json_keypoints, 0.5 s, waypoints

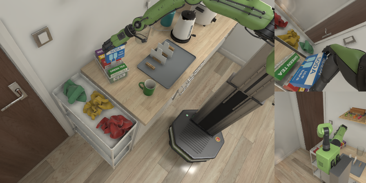R 393 -759 273, -9 -43 -90, 97 -24 1, 96, tips 15 -19 118, 21 118 117, 4 117 119, -12 112 119. Base. Camera 928 -213 1049, -44 -28 -85, -66 75 10
{"arm": {"points": [403.7, -707.2, 380.8, 336.3, -745.0, 272.2, 449.0, -772.3, 273.7], "thumb": [15.0, -19.4, 118.2], "index": [21.3, 118.0, 116.6], "middle": [4.4, 117.0, 119.1], "ring": [-12.5, 111.9, 118.6]}, "base": [0.0, 0.0, 0.000]}

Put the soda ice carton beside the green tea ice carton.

{"arm": {"points": [404.2, -706.8, 330.2, 336.5, -744.7, 221.9, 449.2, -772.2, 223.1], "thumb": [14.1, -6.0, 122.3], "index": [20.1, 108.9, 120.4], "middle": [4.9, 111.8, 120.2]}}
